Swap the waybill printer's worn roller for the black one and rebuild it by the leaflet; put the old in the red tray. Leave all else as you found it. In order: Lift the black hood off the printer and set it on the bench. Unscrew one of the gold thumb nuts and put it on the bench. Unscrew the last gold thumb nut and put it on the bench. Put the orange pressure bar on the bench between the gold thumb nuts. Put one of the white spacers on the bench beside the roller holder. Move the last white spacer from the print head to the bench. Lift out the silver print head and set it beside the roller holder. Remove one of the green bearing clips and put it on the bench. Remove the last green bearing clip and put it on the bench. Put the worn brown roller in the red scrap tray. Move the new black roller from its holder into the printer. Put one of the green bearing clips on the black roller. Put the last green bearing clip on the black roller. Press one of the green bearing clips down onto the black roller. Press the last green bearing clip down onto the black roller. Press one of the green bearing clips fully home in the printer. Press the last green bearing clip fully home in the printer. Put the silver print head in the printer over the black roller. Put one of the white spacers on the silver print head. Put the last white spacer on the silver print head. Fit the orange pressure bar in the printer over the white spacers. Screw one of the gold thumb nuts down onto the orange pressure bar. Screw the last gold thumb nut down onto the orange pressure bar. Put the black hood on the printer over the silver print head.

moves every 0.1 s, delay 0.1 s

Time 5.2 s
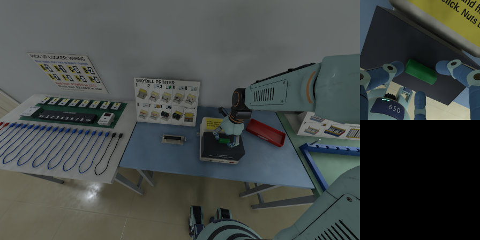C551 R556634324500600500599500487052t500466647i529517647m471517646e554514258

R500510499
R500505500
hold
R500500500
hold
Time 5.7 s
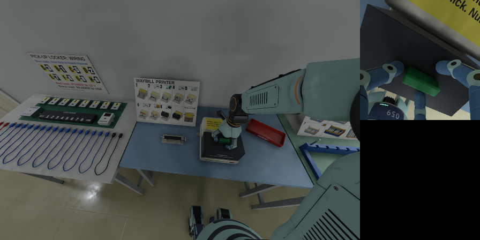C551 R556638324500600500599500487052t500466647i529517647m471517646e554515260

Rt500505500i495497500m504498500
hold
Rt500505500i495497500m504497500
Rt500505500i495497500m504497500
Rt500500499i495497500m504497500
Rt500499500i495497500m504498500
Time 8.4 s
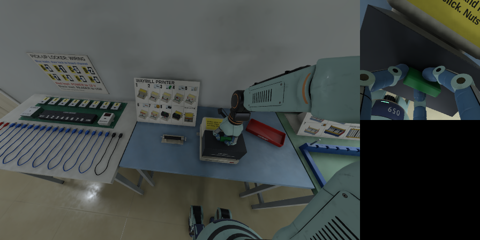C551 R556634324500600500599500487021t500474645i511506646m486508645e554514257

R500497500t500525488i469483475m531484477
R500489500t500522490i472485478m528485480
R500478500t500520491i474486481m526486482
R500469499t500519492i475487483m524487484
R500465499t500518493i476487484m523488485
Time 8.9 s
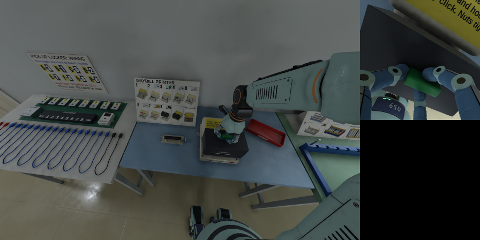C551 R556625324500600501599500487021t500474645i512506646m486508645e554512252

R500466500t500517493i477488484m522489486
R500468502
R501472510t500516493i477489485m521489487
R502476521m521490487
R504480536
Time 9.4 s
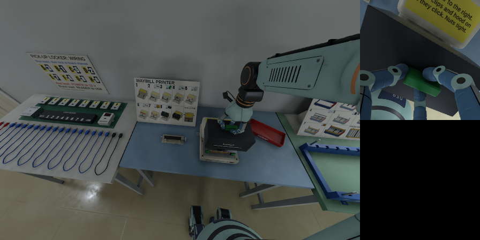C551 R556609328500600501599500487022t500474646i512506646m486508646e554511248

R506484547t500516494i478489486
R506487553
R506490554
R506493554
R507496554
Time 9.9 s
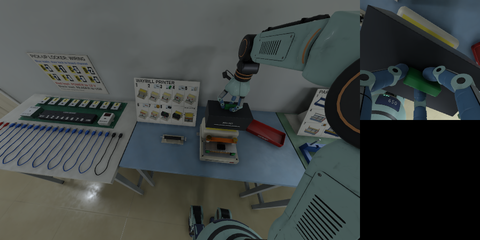C551 R560602356500600500599500487022t500474646i512507646m486508646e555521271

R507501554
R507506554
R506514552
R505523548
R504536534
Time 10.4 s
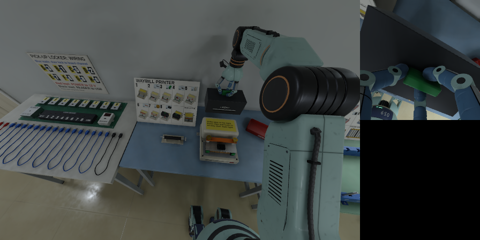C551 R563608384500600499599500487022t500474646i512507646m486508646e557545297

R502545520
R500543508501500500500
R500540502
R500537500
R500538500t500515494i478490486m521491488
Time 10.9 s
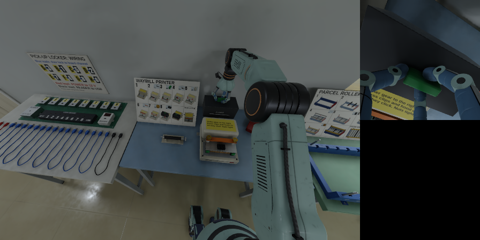C551 R564631389500600500599500487022t500474646i512507646m486508646e558554304

R500537500
R500535500
R500525500
R500516500
R500507500
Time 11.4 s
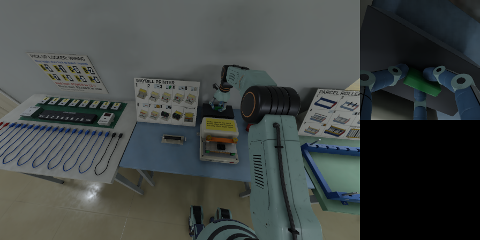C551 R564647389500600500599500487022t500474646i512507646m486509646e558559306

R500502500
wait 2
Rt500508498i488495494m511495495
Rt500499500i499500500m501500500
Rt500498500i502501500m498501500
Rt500496500i503502500m497502500
Rt500494500i510506500m491505500
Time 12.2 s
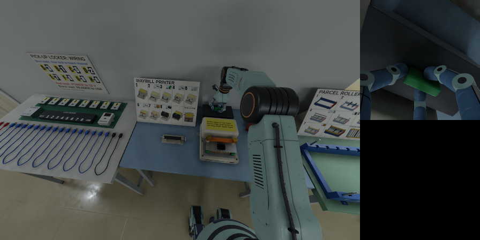C551 R564648389500600500599500487027t500471646i514508647m483510646e558559306

Ri513508499m490506500
Rt500499500i510506500m493504500
Rt500504500i505503500
R500499500
hold
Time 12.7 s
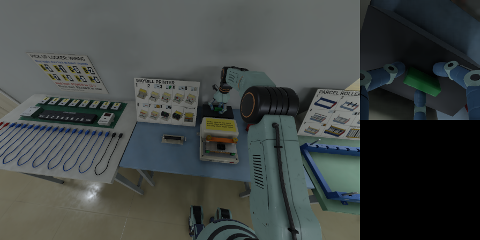C551 R564648389500600500599500487043t500470646i526515646m475515646e558559306

R500493500
R500483500
R498479495500503500500
R494481487500507500500
R490485476500513500500
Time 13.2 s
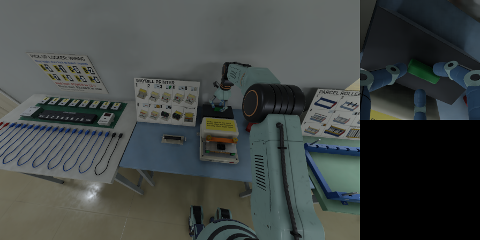C551 R563640387500600500598500482043t500471646i526515647m475515646e557553303

R486489464500520500500
R483493457499524500500
R481495455499526500500
R481497454499526500500
R482498454499526500500
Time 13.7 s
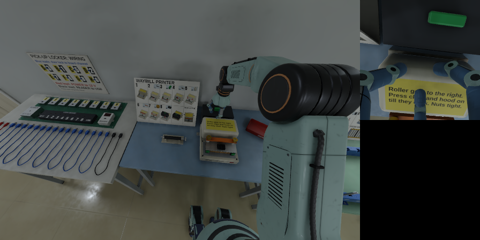C551 R554636364500600500582500442043t500471646i526515647m475515646e553533287

R481498454500526500500
R481499454500526500500
R482499455499526501500
R483500458499525501500
R485500465499520500500
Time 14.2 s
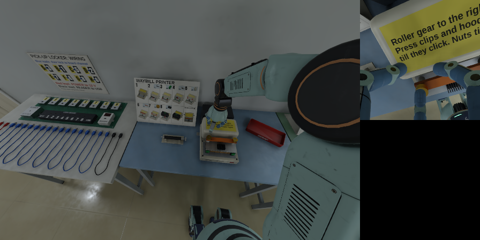C551 R543636340500600501545501411043t500471646i526515647m475515646e550520270

R490500475499514500500
R494500486499508500500
R498501495499503500500
hold
hold
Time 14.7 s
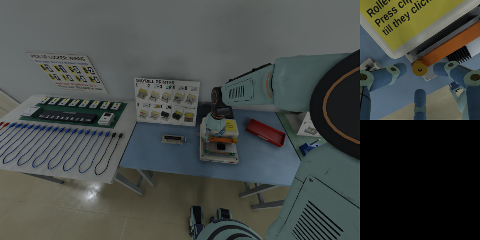C551 R540636333500600500532500405043t500471646i526515647m475515646e550518266

hold
R500501500t500505500i496498500m504498500
R500502500500498500500
R500502500t500505500i496498500m504498500
R499502500500498501500t500501500i499499500m501499500
R499503500t500505498i493496497m506496497
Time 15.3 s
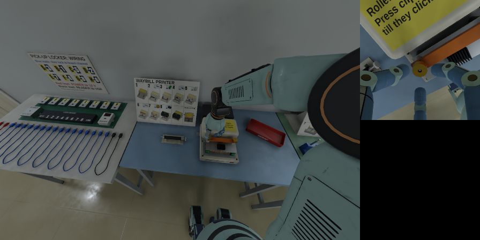C551 R540637333500600500534500406034t500476646i522513647m478513646e550518266

R500503500500499500500t500501500i498499500m502499500
R500503500500499500500t500506498i493496497m507496497
R500503500500499500500t500511496i487493494m513493494
R500506500t500502500i498499500m502499500
R500510500t500495502i506503503m494503503
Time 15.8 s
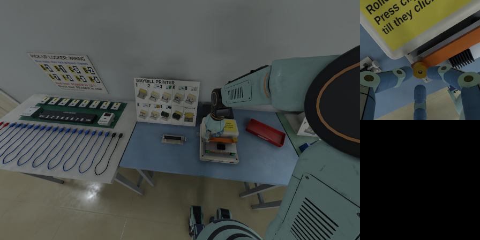C551 R540638333500600500536500407012t500485643i512507642m489507642e550519268

R500512500
R500511501
Rm498501501
R500502500
hold
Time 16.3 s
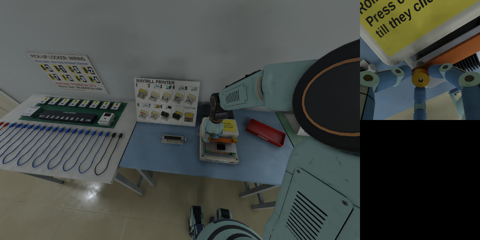C551 R540643333500600500536500407029t500478646i520511646m480511646e549520270

hold
Rt500504500i496498500m504498500
hold
Rt500504500i496498500m504498500
Rt500504500i496498500m500500499
Rt500504501i500501500m500500499
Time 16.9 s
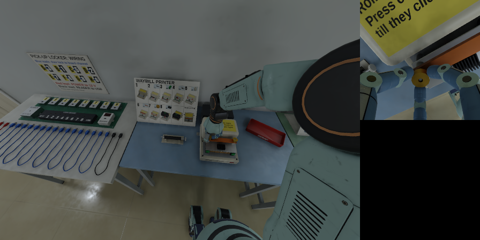C551 R540643333500600500536500407023t500482647i517510647m482511647e549520270

Rt500500499i498499499m502498499
Rt500506497i490494495m511493496
Rt500512493i482489490m519489490
Rt500511495i484491492m517491492
R500500500500498500500
R500499500500493500500
R500499500500473500500i484493492m515491492
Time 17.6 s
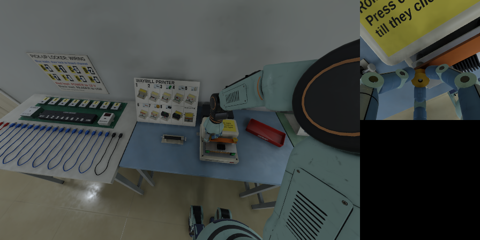C551 R540643333500600500540500408019t500484646i516508646m484509646e549520270

R500500500500452500500i485493492
R500500500500442500500t500511495i485492492m518492491
R500499500501440500500t500513493i483490490m520492489
R500499500501440500500t500515493i482489489m522491488
R500499500500440500500t500516492i481489488m523490487
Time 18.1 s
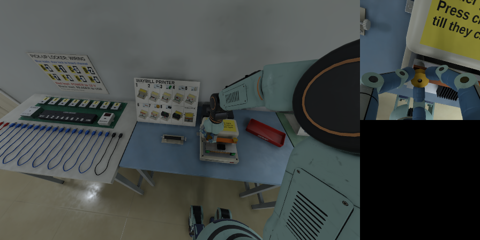C551 R540643333500600500599500486019t500483646i515508646m483508646e549520270

R501499500500441500500
R501500500500441500500
R501499500500441500500
R501499501500441500500
R501500501500441500500
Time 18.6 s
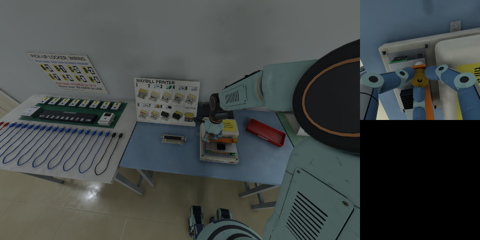C551 R540643333500600500556500583019t500483646i515508646m483508646e549520270

R501499501500441500500
R501499501500441500500
R501499502500441500500
R501499502500441500500
R501499502501440500500
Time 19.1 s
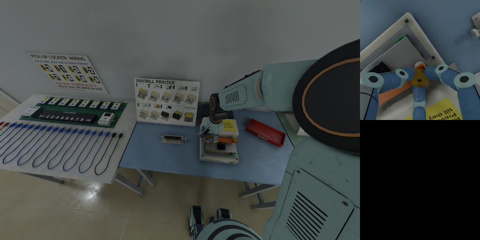C551 R540643333500600500450500587019t500483646i515507646m484508646e549520270

R501499502501441501500
R501499502500441500500
R500500503500440500500
R500499502500440500500
R500499502501441500500
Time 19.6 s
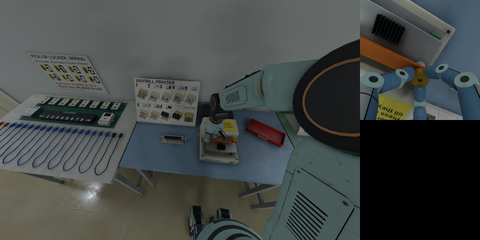C551 R540643333500600500400500493019t500484646i516507646m484509646e549520270

R499500502501441500500
R499499502500441500500i478491488
R499499502500441500500
R499500501500441500500
R499499501501444500500
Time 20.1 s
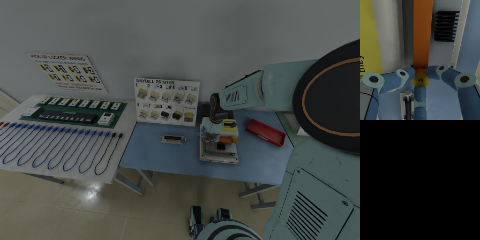C551 R540643333500600500462500408019t500484646i516508646m484509646e549520270

R499499501500465500500
R500500500500487500500
hold
Rt500512493i482491490m519491490
R499499500t500508496i489495494m512495494
R499499500500502500500t500503499i496498499m504498499
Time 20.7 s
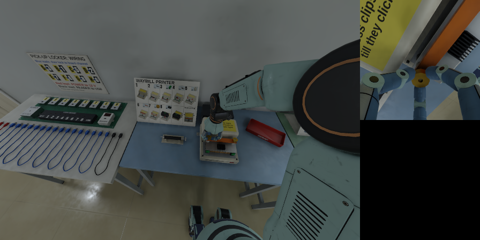C551 R540643333500600500493500400019t500484646i515509646m484509646e549520270

R499498500500507500500t500499500i501501500m499500500
R500496500500525500500t500497500i502501500m498501500
R500494500500545500500m498501499
R500494500500554500500i500501499
R500495500500554500500t500499500
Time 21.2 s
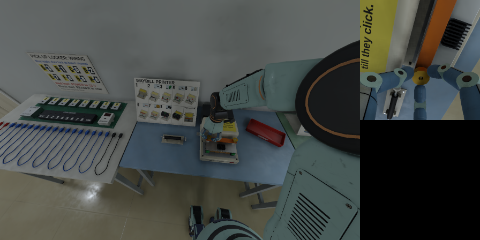C551 R540641333500600500448500415024t500481646i518510647m482511646e549519269

R500497501500555500500t500498500i501501500
R500499500500556500500
R500500500500555500500
R500500500500554500500
R500500500500555500500
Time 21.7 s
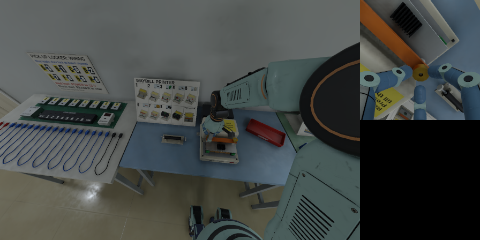C551 R540640333500600500400500502027t500479646i519511646m481511646e549519268

R500500500500555500500
R500500500500555500500
R500500500500556500500
R500500500500555501500t500499500
R500500500500555501500
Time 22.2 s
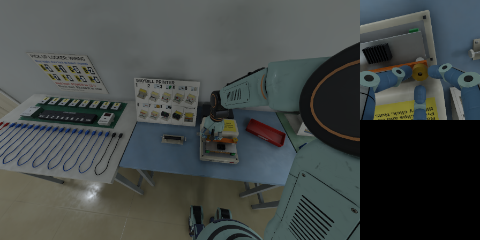C551 R540640333500600500451500587027t500479646i519511646m481511646e549519268

R500500500500555500500
R500500500500554500500
R500500500500554500500
R500500500500555500500
R500500500500556500500
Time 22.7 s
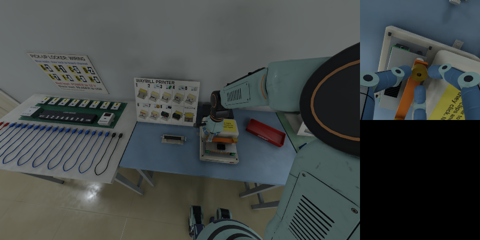C551 R540640333500600500549500587028t500478646i519511646m481511646e549519268

R500500500500555500500
R500500500500555500500
R500500500500555500500
R500500500500556500500
R500501500500555500500
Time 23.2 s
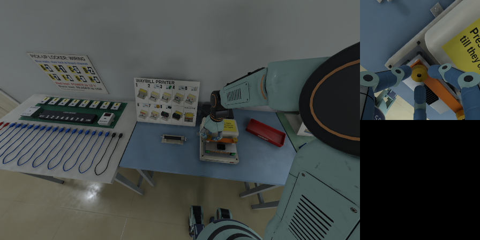C551 R540640333500600500600500502028t500478646i519511646m481511646e549519268

R500503500500555500500
R500505500500555500500
R500506500500555500500
R500506500500551500500
R500504500500532500500
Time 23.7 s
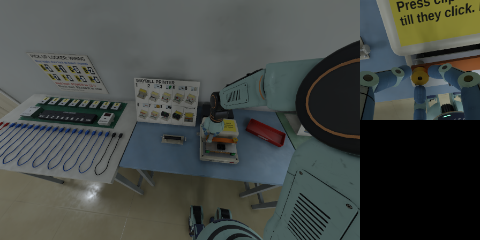C551 R540642333500600500552500415028t500478646i519511646m481511646e549520270

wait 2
R500500500500500500500
hold
Rt500503500i496498500m503498500
R500500500500498500500
R500500500500493500500t500503500i496498500m503498500
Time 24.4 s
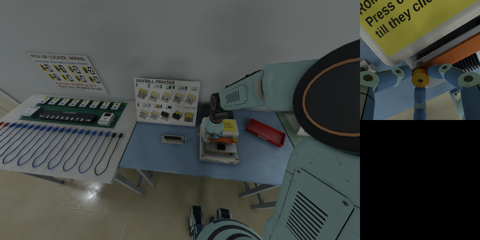C551 R540643333500600500536500407025t500479646i517510647m481511646e549520270

R500500500500473500500t500503501i500499500m499501500
R500500500500452500500t500503501i500500499
R500500501500442500500t500502501i500499500
R500500500500440500500t500503498i494496497m506497498
R500500499500440500500t500507496i489493495m512493495
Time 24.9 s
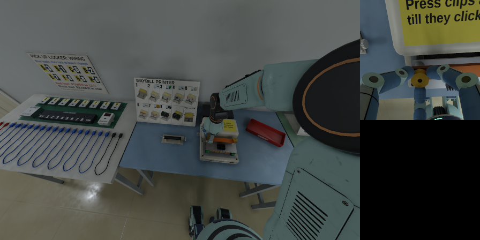C551 R540643333500600500589500454024t500482648i516509647m480511647e549520270

R500499499501440500500t500510494i486492493m516491493
R500499500500442500500m513493494
R500499500500441500500t500510495i488492493
R500499500500441500500
R501499500500440500500
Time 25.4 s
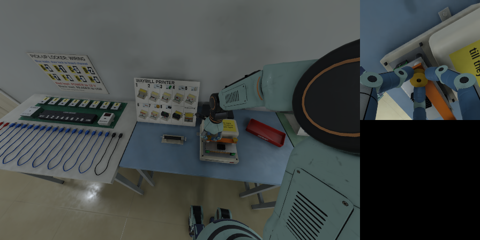C551 R540643333500600500581500559020t500482646i514508646m483509646e549520270

R501499500500440500500
R501499500500441500500
R501499500500441500500
R501499500500440500500
R501499501500440500500
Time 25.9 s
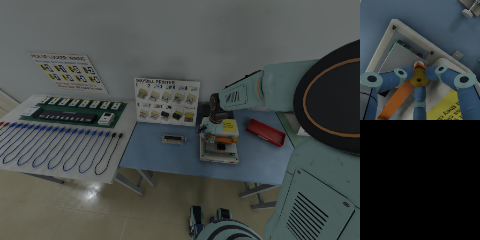C551 R540643333500600500482500598020t500481646i515508646m484509646e549520270

R501499501500441500500i488491493
R501499501500440500500
R501499501500440500500
R501499502500441500500
R501499502501441500500m510492495
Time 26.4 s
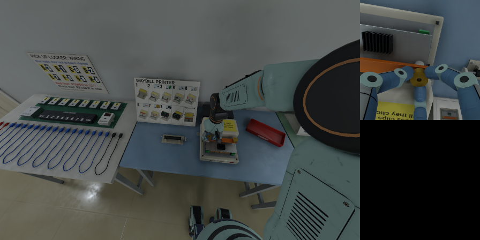C551 R540643333499600500404500527020t500482646i515507646m485510646e549520270

R501499502501440500500
R501499502501440500500
R501499502501441500500
R500499502501441500500
R500499502500441500500
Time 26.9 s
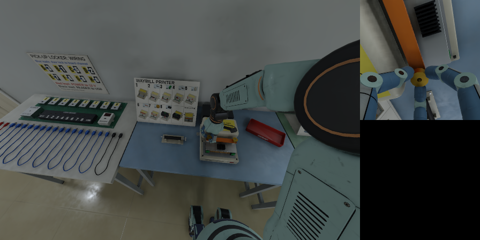C551 R540643332499600500434499425020t500482646i515508646m484510646e549520270

R500499502500445500500
R500499502501465500500
R500499502501488500500
Ri487490493m510491494
hold
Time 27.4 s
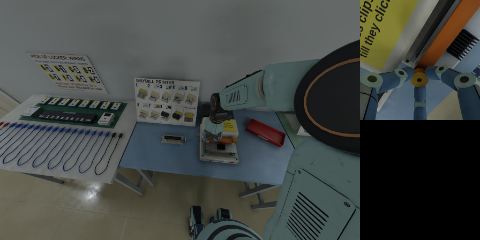C551 R540643332500600500492500400020t500482646i515508646m484509646e549520270

Rt500507497i490492494m508493495
R499499502500502500500t500502499i497497498m503498499
R499498502500507500500t500499500i501501500m499501500
R499496502501526500500t500497500i502501500m498501500
R500494501501545500500
R500494500500553500500t500499500i500500499
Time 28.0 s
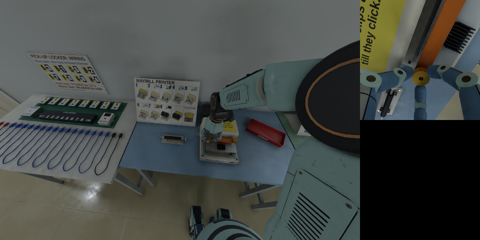C551 R540641333500600501457500410025t500479646i518509647m482511646e549519269

R500495500499555500500
R500497500499555500500t500499500i501501500
R500499500500555500500
R500500500500556500500i501502500m499500500
R500500500500555500500
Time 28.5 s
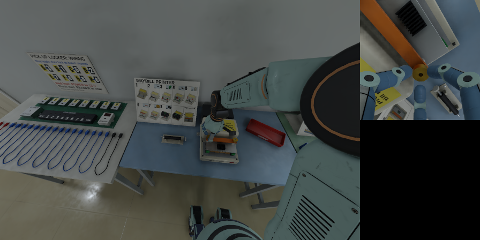C551 R540640333500600500400500492027t500478646i518510646m481511646e550519268

R500500501500555500500i501501500
R500500500500555500500
R500500500500555500500
R500500500500555500500
R500500500500555500500
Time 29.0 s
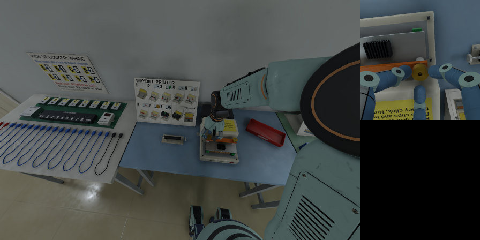C551 R540640333500600500442500581028t500478646i519511646m481511646e549519268

R500500500500556501500
R500500500500555501500
R500500500500556500500
R500500500499556500500
R500500500500555500500
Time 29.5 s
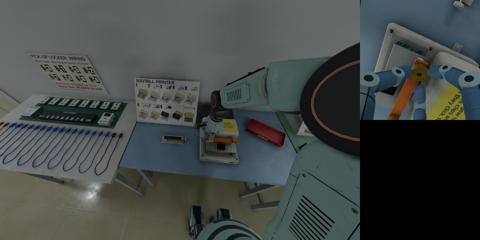C551 R540640333500600500541500591028t500478646i519511646m481511646e549519268

R500500500500554500500
R500500500500555500500
R500500500500556500500
R500500500500556500500
R500500500500555500500
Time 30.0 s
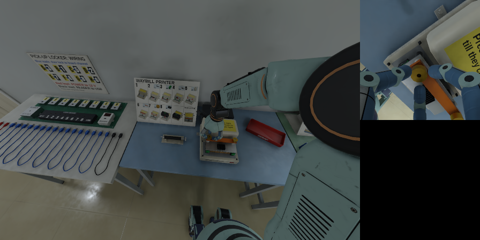C551 R540640333500600500599500511028t500478646i519511646m481511646e549519268

R500501500500555500500
R500503500500555500500
R500505500500555500500
R500506500500555500500
R500506500500551500500
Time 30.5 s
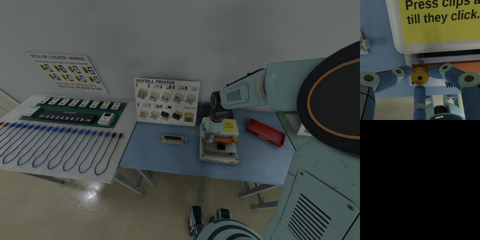C551 R540642333500600500560500420028t500478646i519511646m481511646e549520269

R500504500500532500500
hold
hold
hold
R500500500500498500500t500504500i497498500m504498500
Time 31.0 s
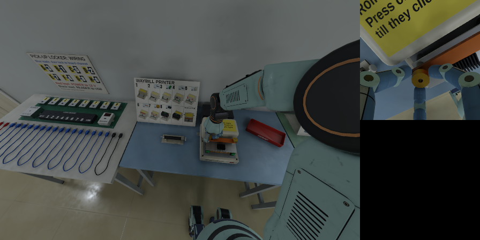C551 R540643333500600500535500406028t500478646i519511646m481511646e549520270

R500500500500493500500
R500500500500475500500t500504500i496498500m504498500
R500500500500456500500t500504500i496498500m500501500
R500500500500447500500t500501500i500499500m502500499
R500500500500444500500t500504498i495496497m509497496
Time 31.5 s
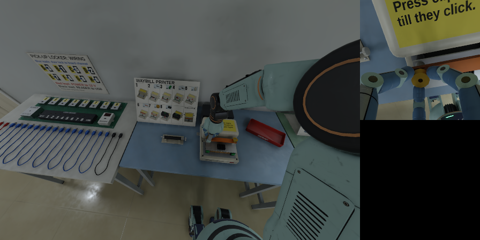C551 R540643333500600500580500440022t500482647i516510647m481509647e549520270

R500500500500444500500t500508496i491493494m515494493
R501500500500445500500t500510495i487492493m517492492
R501500501500445500500m516493492
R501499501501445500500i488493494m515494493
R500499501501444500500
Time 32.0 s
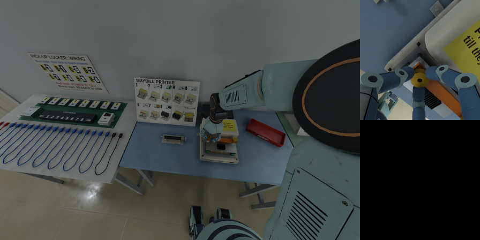C551 R540643333500600500592500539020t500482646i515508646m483507646e549520270

R500499501500445500500t500510495
R501499501500445500500
R501499501500445500500
R500499501500445500500
R500499501500445500500
